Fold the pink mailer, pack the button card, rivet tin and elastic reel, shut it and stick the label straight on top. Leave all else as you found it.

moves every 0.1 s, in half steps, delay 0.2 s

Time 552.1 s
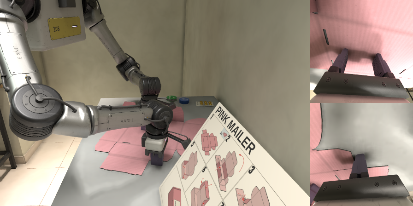C522 R503619408500600500475500403000e436553366 L493618472495600501475500403066e466574547

R502488511
R503472509
R504458516504500499500
R505452523509500497500
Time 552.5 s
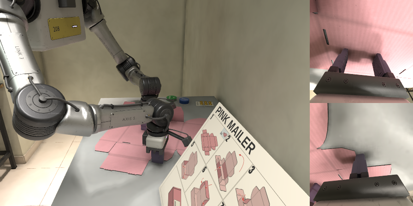C522 R504617409500600500475500403000e437553366 L493618472495600501476500403066e466574547

R507454531516500496500
R510462543521500496500
R512476557519500496500 L499524501
R513490567511500498500
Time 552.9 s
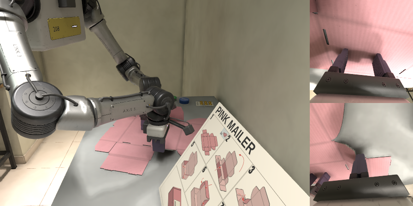C522 R505607414502600508475509404000e437551365 L493618472495600502476500403066e466574547

R516504576e530514538
R516504567501500499500e533510538
R515512560
R512524551
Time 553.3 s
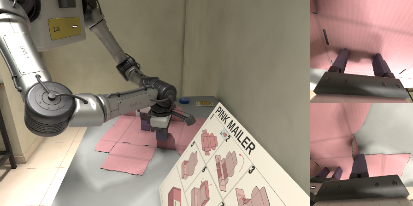C522 R508606428503599513476514404000e443553372 L493618472495600501476500403066e466574547

R509536541
R506544533
R504542521
R501534510
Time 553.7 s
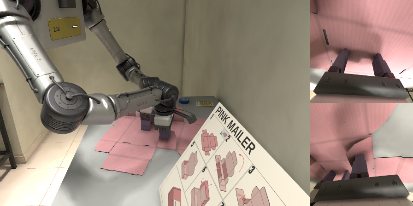C522 R511613438503599513476514404000e446557380 L493618472495600501476500403066e466574547

R500520503
R500508500
R500504500500500500510 L499500499500500500500
R499502499500500500505
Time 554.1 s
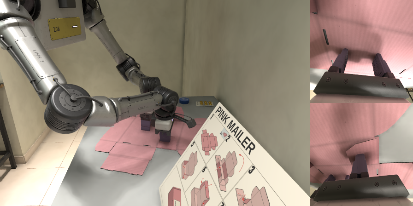C522 R511617439503599513475514404000e446558382 L493618472495600501476500403066e466574547

R499500499
hold
hold
hold
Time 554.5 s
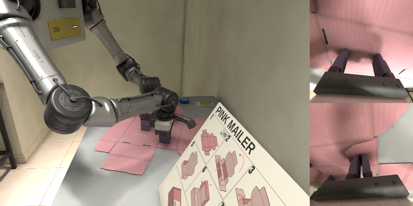C522 R511617439503599513475514404007e446559382 L493618471495600501476500403066e466575547

hold
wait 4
R503506500 L501512501
R504510502 L500522503500502503500
hold
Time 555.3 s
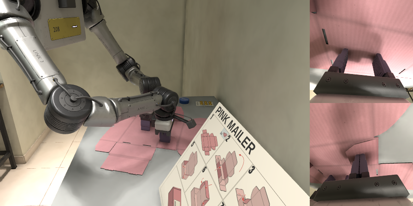C522 R511617439503599513475514404000e446558383 L493618472495600501476500403066e466574547

L500524503
hold
hold
R499476496
R490444493
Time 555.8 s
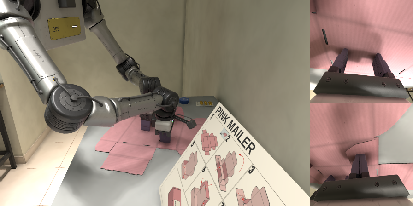C522 R511617439503599513475514404000e447558383 L493618472495600501476500403066e466574547

R468420489496500501500
R444420487493500501500
R422444478493500501500
R406472464494500503500
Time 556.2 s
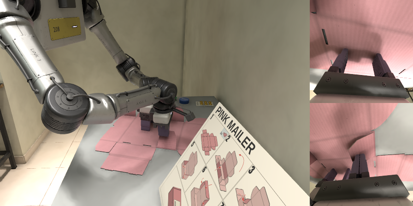C522 R507605438503599511475512404000e444555376 L493618472495600501476500403066e466574547

R397490460496500504500e436490437
R391496460494500503500
R388500459494500503500
R388506459494500503500
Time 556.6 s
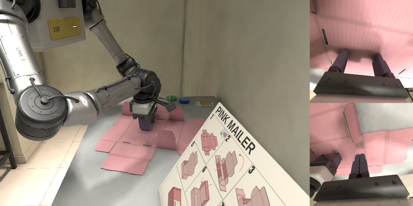C522 R487599431502600507475508403000e431553363 L493618472495600501476500403066e466574547

R391518462494500503500
R395532467493500504500
R415552473494500503500
R438566481496500501500
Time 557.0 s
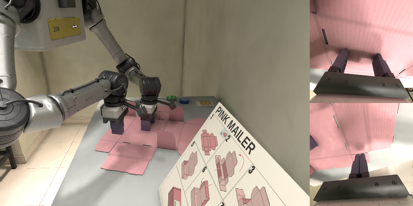C522 R463602423501600503475503403000e415551354 L493618472495600501476500403066e466574547

R465566489
R487556495e493512507
R500540500e503510509
R503524503
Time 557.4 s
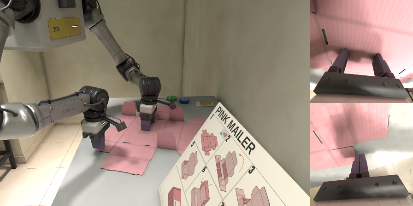C522 R452615420500600500475500403000e407553353 L493618472495600501476500403066e466574547

R503512506
R504506510
R505502514
R505500517
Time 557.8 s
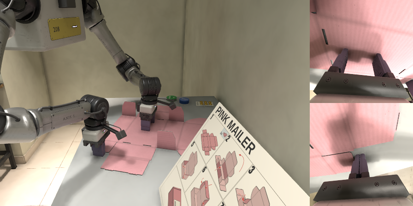C522 R452619420500600500475500403001e408555355 L493618472495600501476500403066e466574547

R505488514
R504474510
R505458514504500499500
R506452521509500497500
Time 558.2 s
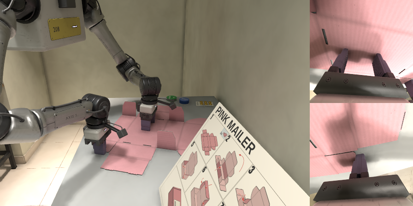C522 R452618423500600500475499403000e409555356 L494618472495600501475500403066e466574547

R509454533516500496500
R511462541521500494500
R515476554517500495500 L496524504501500504500
R519490564511500498500
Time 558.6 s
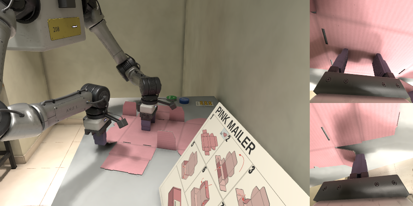C522 R453608426501600506475506403000e410554355 L494618471495600501475500403066e466574547

R517498569
R513502564501500499500e538532547
R512514560
R511526553
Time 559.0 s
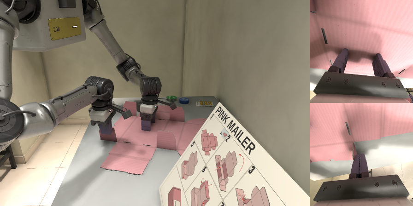C522 R457606439503599513475513404000e417561363 L494618471495600501475500403066e466574547

R508536544
R505544534
R504542521
R500536511
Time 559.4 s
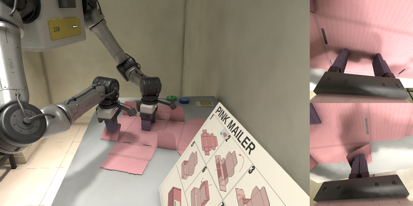C522 R460612450503599513475513404000e420567372 L494618471495600501475500403066e466574547

R498520504
R499508501
hold
hold
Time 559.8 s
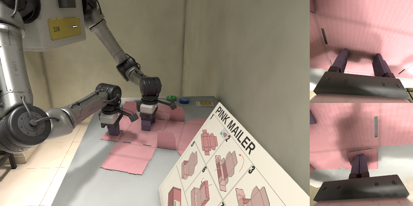C522 R460617452503599513475514404000e420568374 L494618471495600501475500403066e466574547

R500476500
R497442497
R488420490496502501500e518480484
R477420484493498501500e518478481
R475438488494474497500
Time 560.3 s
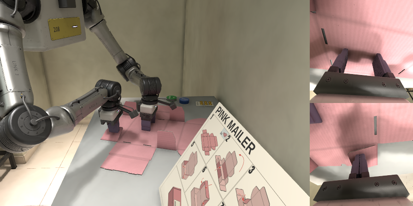C522 R460609452503599513475513404000e422566372 L494618471495600501475500403066e466574547

R480460497497450494500
R482474501497436491500
R479482501499432490500
R477488499498430489500
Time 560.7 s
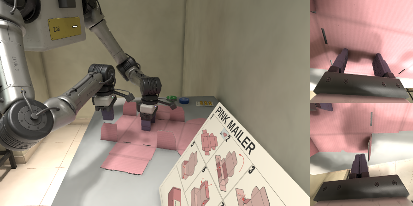C522 R456598450504599510499510401000e427561369 L494618471495600501475500403066e466574547

R475494499496432487500
R470500498495432486500
R463504496493432484500e511478482
R461510490492434483500
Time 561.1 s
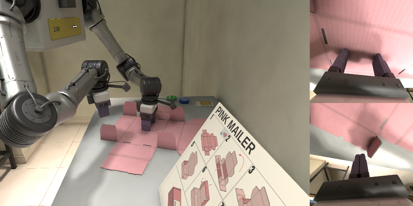C522 R451595450508599511549506413000e429557365 L494618471495600501475500403066e466574547

R461516487491434484500
R468526486492434488500
R482538487493438496500
R500552486498454507500
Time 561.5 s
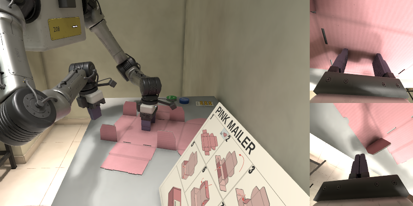C522 R443598448514598510584493447000e430553361 L494618471495600501475500403066e466574547

R513558488504472519500
R519538491504488516500
R517510495501496507500
R514490495
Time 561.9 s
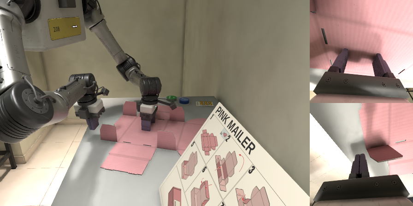C522 R444609445504599514597500474000e431549359 L494618471495600501475500403066e466574547

R516482496
R520474495e517480495
R529468492e521474494
R539466489500500500500
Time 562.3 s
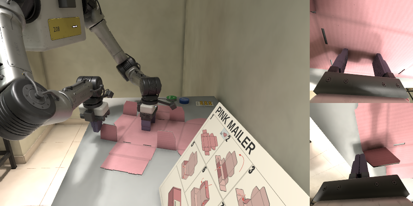C522 R447606444503599514597501475000e434546358 L494618471495600501475500403066e466574547

R550468486500500503500
R561472484502502511500
R569480483505502520500
R573492481506500524500
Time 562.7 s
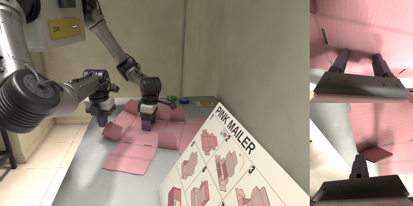C522 R455600442500599514597503475000e438540357 L494618471495600501476500403065e466574547

R573504481506500524500
R563516482
R553522486
R537524490
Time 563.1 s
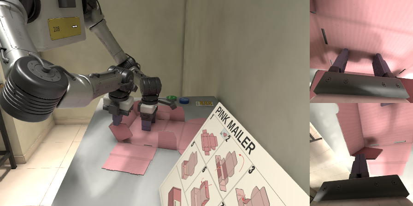C522 R470598438484597519595520475000e444536358 L494618471495600501476500403065e466574547

R526522492
hold
R501508499
hold
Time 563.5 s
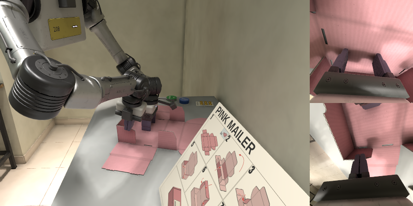C522 R478602436484597519595521475000e445536360 L494618471495600501476500403065e466574547

hold
R517480498496500484500
R540458493493500469500
R573452484491500470500
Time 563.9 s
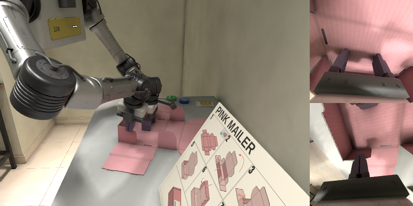C522 R480601436488598518595517475000e445535359 L494618471495600501476500403065e466574547

R598464476494500481500e531466507
R614482473497500491500
R614498470
R613512471
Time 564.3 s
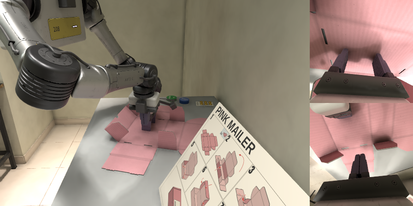C522 R499593431503599513597500475000e451529360 L494618471495600501476500403065e466574547

R608524473501500501500
R590548476502500511500
R564568481505500520500
R524570491501502504500
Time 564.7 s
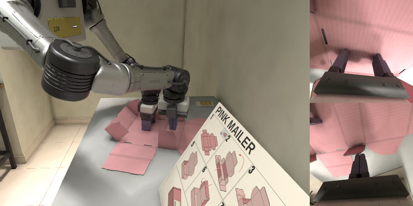C522 R522598425500599514597504475000e460530370 L494618471495600501476500403065e466574547

R490554498496502484500
R473532503495500483500e481508480
R476510506
R481492506
